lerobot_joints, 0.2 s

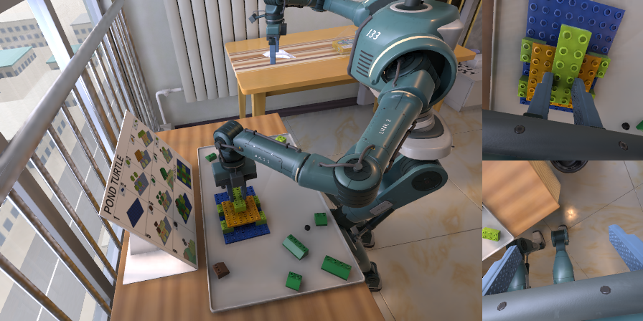R joints 96 52 -79 110 -81 103 -120, 420 -220 255, 0 0 -100, 0 -100 0, 110. L joints 53 62 -54 94 74 -93 -39, 461 380 80, 0 0 -100, -91 -42 0, 25. Torso joints 343. Base. Camera 286 943 700, 20 -74 -64, -98 -19 -8
{"right_j1.pos": 95.9, "right_j2.pos": 52.0, "right_j3.pos": -79.4, "right_j4.pos": 110.2, "right_j5.pos": -81.1, "right_j6.pos": 103.0, "right_j7.pos": -120.4, "right_grip.pos": 100, "left_j1.pos": 52.6, "left_j2.pos": 62.2, "left_j3.pos": -54.4, "left_j4.pos": 94.1, "left_j5.pos": 73.7, "left_j6.pos": -92.7, "left_j7.pos": -39.1, "left_grip.pos": 22, "t1.pos": 342.6, "forward.pos": 0.0, "left.pos": 0.0, "turn_left.pos": 0.0}

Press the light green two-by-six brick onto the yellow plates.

{"right_j1.pos": 95.9, "right_j2.pos": 52.0, "right_j3.pos": -79.4, "right_j4.pos": 110.2, "right_j5.pos": -81.1, "right_j6.pos": 103.0, "right_j7.pos": -120.4, "right_grip.pos": 100, "left_j1.pos": 52.4, "left_j2.pos": 62.1, "left_j3.pos": -54.4, "left_j4.pos": 94.2, "left_j5.pos": 73.5, "left_j6.pos": -92.6, "left_j7.pos": -38.9, "left_grip.pos": 0, "t1.pos": 342.6, "forward.pos": -0.1, "left.pos": 0.0, "turn_left.pos": 0.0}
